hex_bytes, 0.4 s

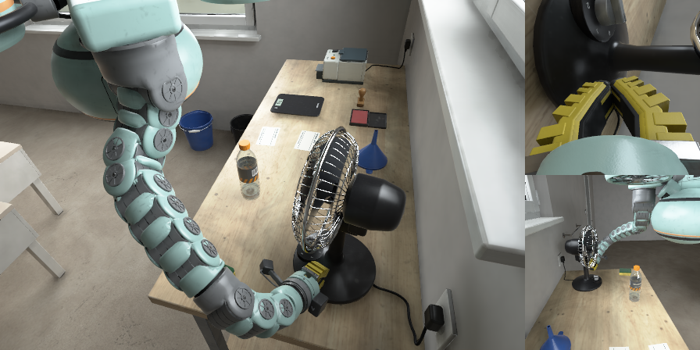R 83 654 367, 56 48 67, 31 -88 37, 0. Camera 731, -5 67 74, 100 7 0

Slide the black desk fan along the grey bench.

7CD8DCA028118707C8FFF
